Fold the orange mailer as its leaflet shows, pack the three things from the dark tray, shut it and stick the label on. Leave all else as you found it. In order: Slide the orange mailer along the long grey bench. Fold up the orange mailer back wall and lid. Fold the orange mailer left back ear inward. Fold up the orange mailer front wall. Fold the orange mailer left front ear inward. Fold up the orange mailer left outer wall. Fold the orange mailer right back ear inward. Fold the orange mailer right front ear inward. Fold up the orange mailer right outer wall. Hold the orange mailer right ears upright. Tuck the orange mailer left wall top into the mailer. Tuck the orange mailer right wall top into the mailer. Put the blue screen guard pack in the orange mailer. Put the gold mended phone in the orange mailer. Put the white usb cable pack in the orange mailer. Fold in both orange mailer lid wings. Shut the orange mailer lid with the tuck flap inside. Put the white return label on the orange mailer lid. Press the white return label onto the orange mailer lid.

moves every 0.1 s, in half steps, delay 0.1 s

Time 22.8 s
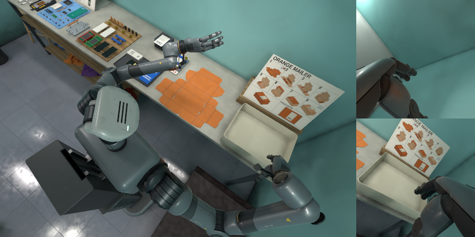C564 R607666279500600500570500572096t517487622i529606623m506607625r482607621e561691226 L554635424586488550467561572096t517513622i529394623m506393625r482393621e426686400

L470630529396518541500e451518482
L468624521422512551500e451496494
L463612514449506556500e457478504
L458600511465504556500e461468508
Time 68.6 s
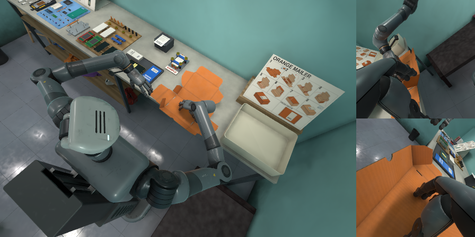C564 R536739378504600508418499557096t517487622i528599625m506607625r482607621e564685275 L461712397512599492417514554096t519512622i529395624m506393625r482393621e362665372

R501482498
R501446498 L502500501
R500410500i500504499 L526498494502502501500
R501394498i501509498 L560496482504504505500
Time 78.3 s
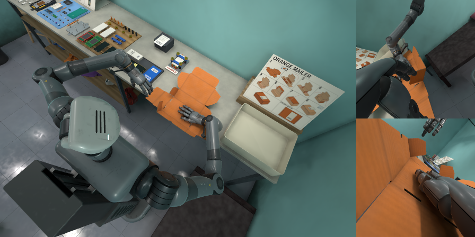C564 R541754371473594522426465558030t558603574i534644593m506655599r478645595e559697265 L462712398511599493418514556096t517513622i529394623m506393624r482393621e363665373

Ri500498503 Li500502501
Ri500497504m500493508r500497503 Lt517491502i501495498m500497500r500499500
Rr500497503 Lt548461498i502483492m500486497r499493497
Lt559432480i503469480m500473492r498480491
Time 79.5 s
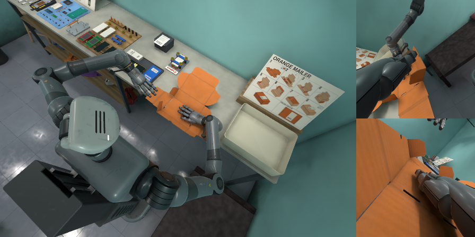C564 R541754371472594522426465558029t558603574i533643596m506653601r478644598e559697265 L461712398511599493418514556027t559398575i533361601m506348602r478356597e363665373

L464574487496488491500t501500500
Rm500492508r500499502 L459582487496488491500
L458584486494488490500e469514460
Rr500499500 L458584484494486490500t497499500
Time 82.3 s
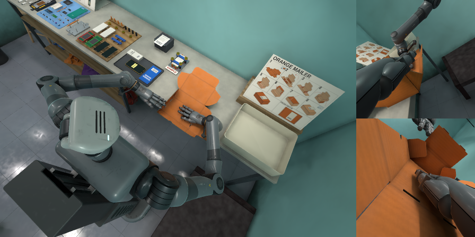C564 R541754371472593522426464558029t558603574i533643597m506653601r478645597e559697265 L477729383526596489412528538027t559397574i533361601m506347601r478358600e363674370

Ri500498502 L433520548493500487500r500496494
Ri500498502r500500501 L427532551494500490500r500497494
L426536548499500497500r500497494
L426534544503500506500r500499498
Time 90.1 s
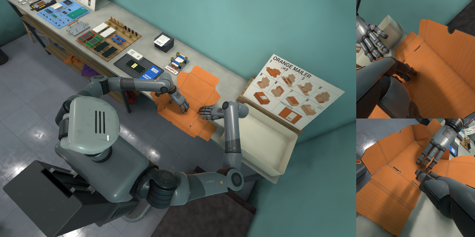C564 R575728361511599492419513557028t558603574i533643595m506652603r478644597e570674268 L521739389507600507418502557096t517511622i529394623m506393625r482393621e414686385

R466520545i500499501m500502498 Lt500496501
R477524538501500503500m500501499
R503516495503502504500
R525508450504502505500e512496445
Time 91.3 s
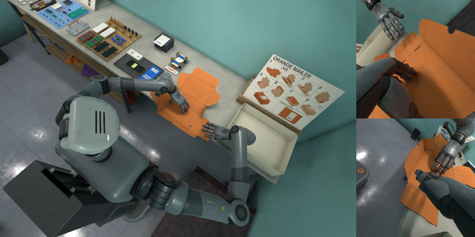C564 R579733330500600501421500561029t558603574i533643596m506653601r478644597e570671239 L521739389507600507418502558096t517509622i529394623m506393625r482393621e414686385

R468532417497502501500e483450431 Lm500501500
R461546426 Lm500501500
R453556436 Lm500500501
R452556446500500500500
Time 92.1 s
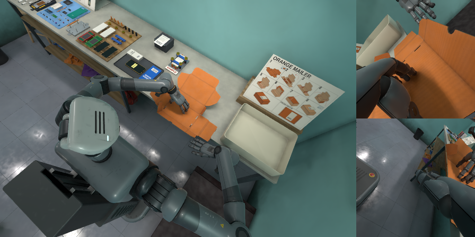C564 R560746311500600500422500563029t558603574i533643596m506653601r478644597e564660220 L521739389506600507418501558096t517509622i529394623m506393625r482393621e414686385

R506458556498500499500
R512454557496500498500
R511452559493500496500r500501499
R503452561492502493500
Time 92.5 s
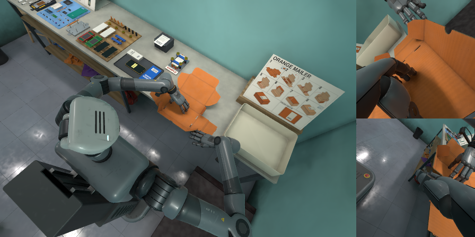C564 R561737322502600498422503562029t558603574i533643596m506653601r478643598e567665226 L521739389506600507418501558096t518508622i529394623m506393625r482393621e414686385

R496456562490502493500r500502498
R489460562487502491500m500501499r500500499
R473464558482502488500
R457470550479502484500 Lm500499500
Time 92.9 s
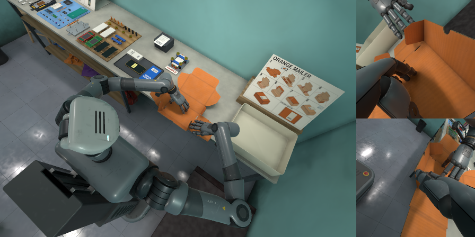C564 R560728335509599488423514562028t558603574i533643596m506652602r478644597e571668238 L521739389506600507418501558096t518509622i529394623m506393625r482393621e414686385

R447490530483500489500i500499501m500501498
R448508515491500495500i500499501m500500499
R470512504
R490506501i500500501
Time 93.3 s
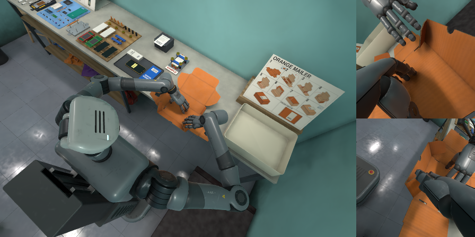C564 R549726340516596478425526560028t558603574i533641598m506653601r478644597e572671250 L521739389506600507418501558096t518508622i529394623m506393624r482393621e414686385

Rm500500501
R502502501500500500500i500501500
Ri500502498
R516508495505500503500
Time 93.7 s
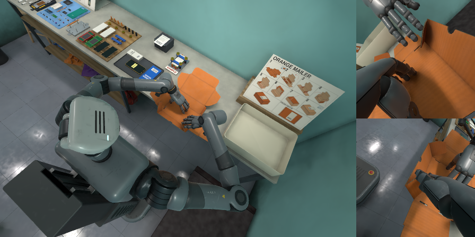C564 R549726340516596478425526561028t558603574i533642598m506653601r478644597e572672250 L521739389506600507418501558096t518508622i529394623m506393624r482393621e414686385

R543516484515502510500
R567526473520502518500e494486440
R582532467523502520500i500501498
R586532467527502522500i500502497
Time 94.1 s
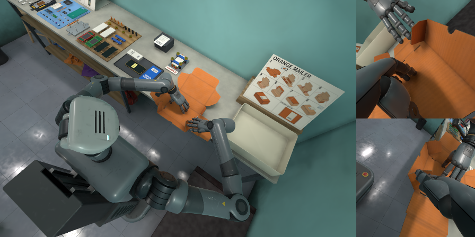C564 R561731336504600492424509564028t558603574i533642597m506653602r478644596e571670240 L521739389506600507418501558096t518508622i529394623m506393624r482393621e414686385

R586534467527502522500i500502498 Lm500500501
R562534461523502520500i500501498
R523534449516506516500i500502498
R491534436512508511500i500500499
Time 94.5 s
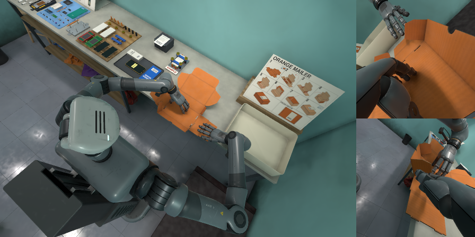C564 R573737329490599508426487566028t558603574i533643596m506653602r478644596e568672233 L521739389506600507418501558096t518508622i529394623m506393625r482393621e414686385

R480536428512508511500i500499500
R478540424511508513500i500499501
R476544423513508514500e470488443
R482554440515506515500e473514462
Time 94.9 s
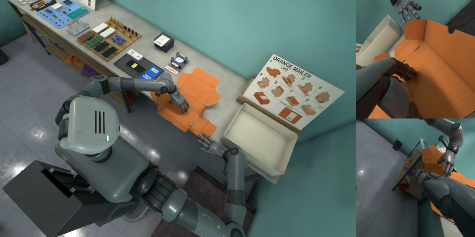C564 R568744314482597518432475569028t558603574i533643596m506653602r478644596e562670219 L521739389506600507418501558096t518508622i529394623m506393625r482393621e414686385

R490572472517504519500e474562493
R500580504517502519500e480590523
R510578528515500518500e488592548
R517548544509500512500
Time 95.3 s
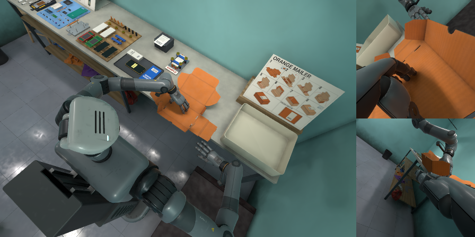C564 R566759310471590532438457566028t558603574i533643596m506653602r478644596e557680216 L521739389506600507418501558096t518508622i529394623m506393625r482393621e414686385

R524508552
R523472542500500500500
R509450521
R498438508
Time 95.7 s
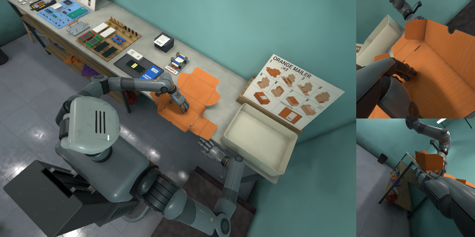C564 R570757319467588534440453564028t558603574i533643596m506653602r478644597e558687225 L521739389506600507418501558096t518508622i529394623m506393625r482393621e414686385

R489436508 Lm500499500
R483438514e508462481
R475442521e509462487
R470446525
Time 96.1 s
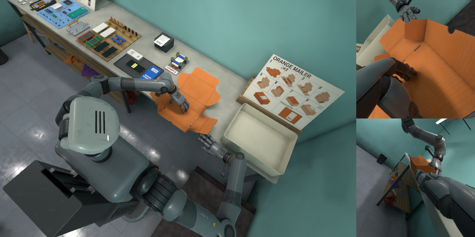C564 R567745321468589534440453565027t558603574i533643596m506651604r478644597e559681222 L521739389506600507418501558096t518508622i529394623m506393624r482393621e414686385

R465452527m500502497
R461456529499500497500
R455462532496500495500m500504495
R453468536491500491500 Lt500499501
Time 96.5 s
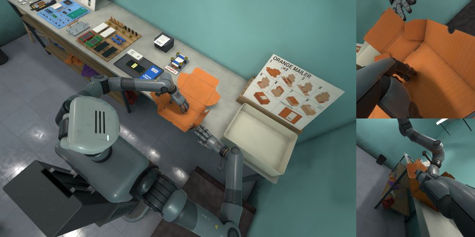C564 R558734327470590532439456566028t558603574i533643596m506651603r478644597e561674220 L521739389506600507418501558096t518508622i529394623m506393624r482393621e414686385

R449472539486500488500
R448478538484500484500m500502497
R452486533484500484500e521470528 Lm500499500
R480494516e514476517
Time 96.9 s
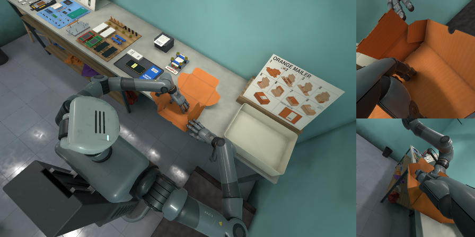C564 R547730334480596521435471570029t558603574i533643596m506654600r478644597e566667224 L521739389506600507418501557096t518508623i529394623m506393624r482393621e414686385

R524502486504500502500m500501499
R560514462509500509500m500499502
R572528451509500509500
R572534448m500500501
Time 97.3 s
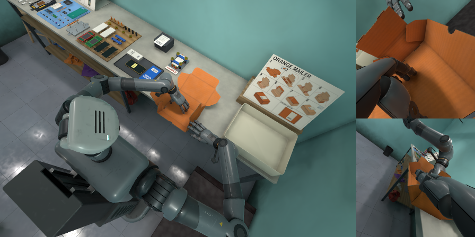C564 R556732328477594526436465569029t558603574i533643596m506654600r478644596e564667221 L521739389506600507418501557096t517508623i529394623m506393624r482393621e414686385

R569536444498498499500m500500501 Lt500500499
R563530443490500493500m500499501e497488489
R555524446487500491500m500499500e502470492
R529494463486496488500m500499500e504458493 Lt500499501m500500501
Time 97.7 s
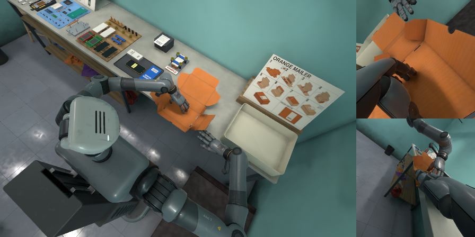C564 R568738317479595523435469569029t558603574i533643596m506653601r478644596e563667219 L521739389506600507418501557096t517508622i529394623m506393624r482393621e414686385

R492452493488492489500m500499500e505448496 Lm500500501
R467422514490488490500m500500501e507436499
R462412520491486491500e508436507
R463416518492488493500e503444506 Lm500499501
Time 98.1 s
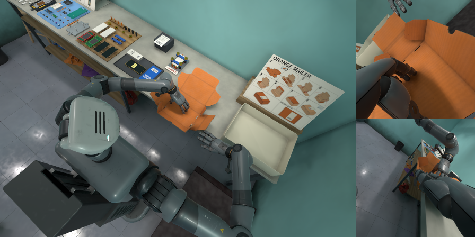C564 R565724316486598513427481566029t558603574i533643596m506654601r478644597e564653218 L521738389506600507418501557096t517508623i529394623m506393625r482393621e414686385

R467422519494490494500e502454508
R475448512495492497500
R489476508496496498500 Lt500500499
hold
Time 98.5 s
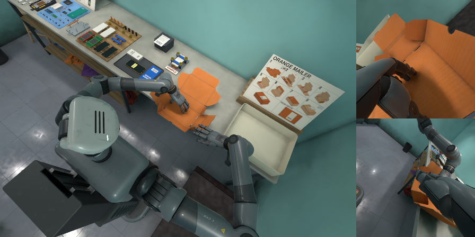C564 R560713318489599509423486562029t558603574i533643596m506653601r478644597e564646219 L521738389506600507418501557096t517507623i529394623m506393625r482393621e414686385

Lt501500500
hold
Lm500499500
hold
R504502502
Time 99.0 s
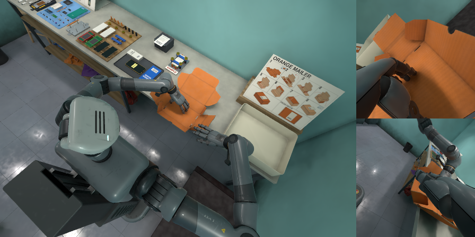C564 R560713318489599509423486562029t558603574i533643596m506653601r478644597e564646219 L521738389506600507418501557096t518508623i529394623m506393625r482393621e414686385

hold
hold
hold
hold
Lm500499500
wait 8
Lt500500499
hold
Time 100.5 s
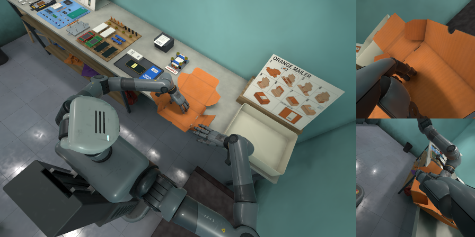C564 R561713318489599509423486562029t558603574i533643596m506653601r478644597e564646219 L521739389506600507418501558096t518508623i529394623m506393624r482393621e414686385

Lt501500500
hold
hold
Rt501500501i500499501 Lm500499500
Rt514488507i499494507m500496503r500499501 Lt500499500m500499500
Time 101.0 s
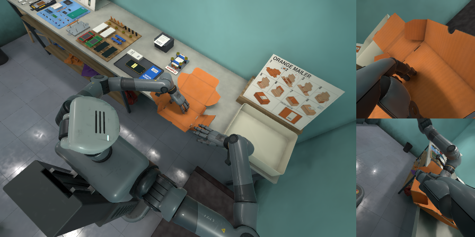C564 R561713318489599509423486562029t558603574i533643596m506653601r478644597e564646219 L521739389506600507418501558096t518508622i529394623m506393624r482393621e414686385

Rt522462524i498486514m500486512r501493508 Lm500499500
Rt508433540i497472522m500471519r502485513 Lm500500501
Rt471413543i497471519m500467517r503474520
Rt445421527m500470511r502477514
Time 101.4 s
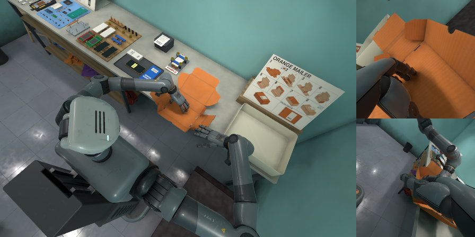C564 R561713318489599509423486562048t578569597i532628611m506638614r479637604e564646219 L521739389506600507418501557096t518508622i529393623m506393624r482393621e414686385

Rt450453509i499489505m500482504r502484508
Rt471474497r501488505
Rt487489497
Rt494494498
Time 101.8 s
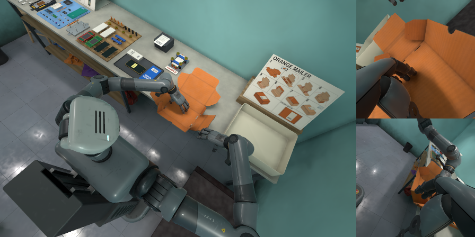C564 R561713318489599509423486562096t521491623i529606623m506608625r482610620e564646219 L521739389506600507418501557096t517508622i529394623m506393625r482393621e414686385

hold
Rr500499500
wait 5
Lm500500499
Lt501499501m500500499
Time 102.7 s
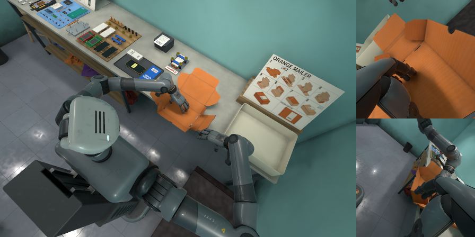C564 R561713318489599509423486562096t517487622i529606623m506607625r482607621e564646219 L521739389506600507418501557096t517508622i529394623m506393625r482393621e414686385

Lm500501500
Lm500500501
hold
L497512501
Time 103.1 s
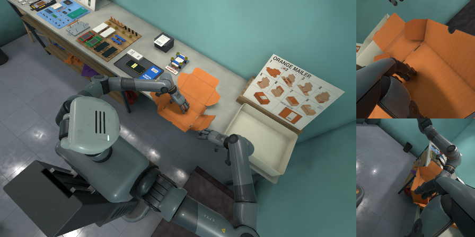C564 R561713318489599509423486562096t517487622i529606623m506607625r482607621e564646219 L521739389506600507418501557096t518508623i529394623m506393624r482393621e414686385

Lm500500501
hold
Lt500500499
hold
hold
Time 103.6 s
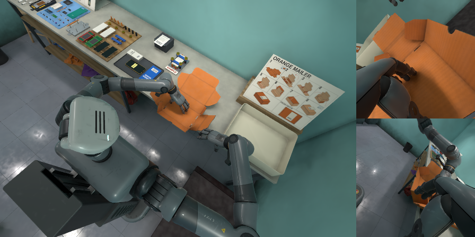C564 R561713318489599509423486562096t517487622i529606623m506607625r482607621e564646219 L521739389506600507418501557096t517508622i529394623m506393624r482393621e414686385

Lt501499501
hold
hold
Lm500500501
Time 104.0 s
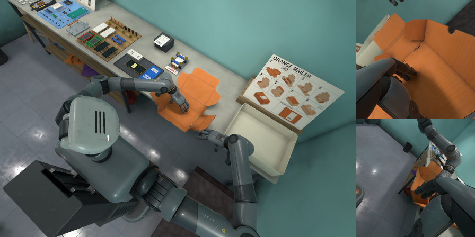C564 R561713318489599509423486562096t517487622i529606623m506607625r482607621e564646219 L521739389506600507418501557096t517508623i529394623m506393624r482393621e414686385

hold
hold
Lt501500499
hold
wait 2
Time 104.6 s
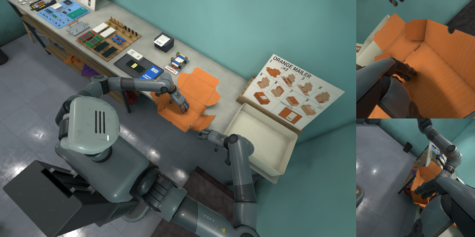C564 R561713318489599509423486562096t517487622i529606623m506607625r482607621e564646220 L521739389506600507418501557096t518508622i529394623m506393625r482393621e414686385

hold
hold
hold
Lm500501500
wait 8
Lm500501501
hold
hold
L498508499
L498482499
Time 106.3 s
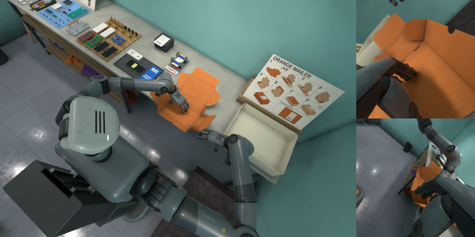C564 R561713318489599509423486562096t517487622i529606623m506607625r482607621e564646219 L521739389506600507418501557096t518509622i529394623m506393624r482393621e414686385

R501500503t500502501i500498501m500497500r500498500 L499452497501496503500
R500490512504498497500 L499428490499478502500t499503500
R499482522505498496500t500504501i500496501r500498500 L492426482495460502500t499505500
R499478531504500493500t500504501i500498501m500498500r500497500 L488434480492448502500m500499499
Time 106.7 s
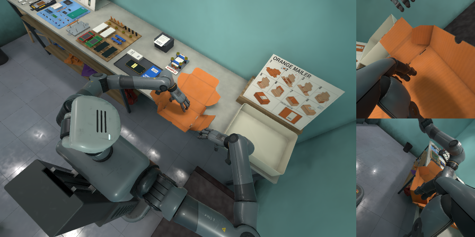C564 R561712320490599510422486562096t517488622i529604624m506605624r482605621e565648220 L521728387504600507412500548096t518510622i529394623m506394625r482393621e410683387

R501478535504500493500t500514503i500493502m500494500r500495500 L488448480492440502500
R502476538506500494500t500504501i500499499m500495500r500497500 L489454478490436501500
R501476537506500494500t500506501i500499500m500498500r500495500 L488456475490436501500
R501474537507500492500t500515502i500493501m500496501 L486474467496436500500
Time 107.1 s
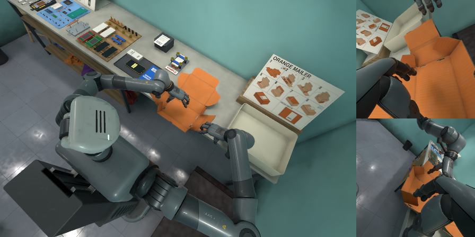C564 R561707327494599512422488561084t517498624i528597626m506600624r483601621e567651223 L518717383501600503401501511096t517513622i529394623m506393624r482393621e406683387

R501474535507498492500t500499499i500502498m500495500 L484494457500438496500
R501478537504498493500i501505498r500496500 L485506453504440493500
R501480539504500493500t500492497i501505497m500496499r500496500 L487506452505440491500
R504484543503500495500t500500499i500499497m500495500r500496500 L487506452505438491500
